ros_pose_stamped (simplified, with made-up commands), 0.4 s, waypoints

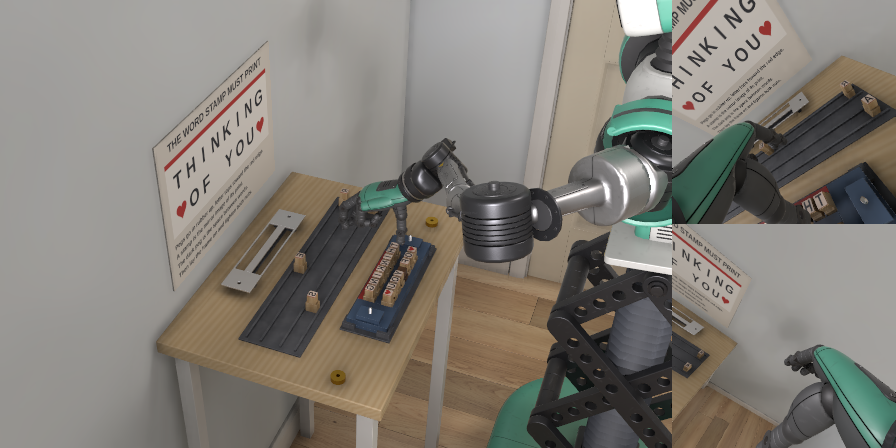R 441 -179 1278, 0 0 -100, 100 0 0, 96, tips 15 -12 123, 21 106 124, 4 106 125, -13 107 122, -28 104 102. L 481 175 925, 11 2 -99, -99 -2 -11, 89, tips 16 5 124, 24 -98 127, 6 -101 125, -10 -40 66, -22 -39 60. Base. Camera 45 1426 1939, 30 -74 -60, -92 -38 0
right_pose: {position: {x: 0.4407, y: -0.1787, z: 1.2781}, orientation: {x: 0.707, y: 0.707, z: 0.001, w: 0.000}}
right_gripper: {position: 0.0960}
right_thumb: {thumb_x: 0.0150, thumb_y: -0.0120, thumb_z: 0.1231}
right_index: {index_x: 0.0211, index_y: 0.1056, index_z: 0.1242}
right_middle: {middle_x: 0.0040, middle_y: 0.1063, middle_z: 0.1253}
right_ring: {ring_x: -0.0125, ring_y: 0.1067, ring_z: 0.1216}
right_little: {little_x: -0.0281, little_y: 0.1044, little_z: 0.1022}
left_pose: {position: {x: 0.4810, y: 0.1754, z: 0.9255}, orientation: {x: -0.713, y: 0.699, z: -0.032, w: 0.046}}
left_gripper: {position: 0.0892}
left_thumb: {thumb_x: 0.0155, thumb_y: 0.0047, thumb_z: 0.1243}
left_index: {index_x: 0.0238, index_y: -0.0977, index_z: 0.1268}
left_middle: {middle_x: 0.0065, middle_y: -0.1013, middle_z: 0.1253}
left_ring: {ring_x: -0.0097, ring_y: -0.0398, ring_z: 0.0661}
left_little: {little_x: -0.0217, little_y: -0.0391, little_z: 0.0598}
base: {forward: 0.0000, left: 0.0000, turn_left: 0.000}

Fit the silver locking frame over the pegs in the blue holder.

right_pose: {position: {x: 0.4416, y: -0.1789, z: 1.2777}, orientation: {x: 0.707, y: 0.707, z: 0.001, w: 0.000}}
left_pose: {position: {x: 0.5919, y: 0.2020, z: 0.9249}, orientation: {x: -0.712, y: 0.701, z: -0.017, w: 0.028}}
left_gripper: {position: 0.0733}
left_thumb: {thumb_x: 0.0154, thumb_y: -0.0031, thumb_z: 0.1247}
left_index: {index_x: 0.0235, index_y: -0.0900, index_z: 0.1255}
left_middle: {middle_x: 0.0065, middle_y: -0.0895, middle_z: 0.1252}
left_ring: {ring_x: -0.0097, ring_y: -0.0398, ring_z: 0.0662}
left_little: {little_x: -0.0215, little_y: -0.0391, little_z: 0.0599}
base: {forward: -0.0001, left: 0.0000, turn_left: 0.000}
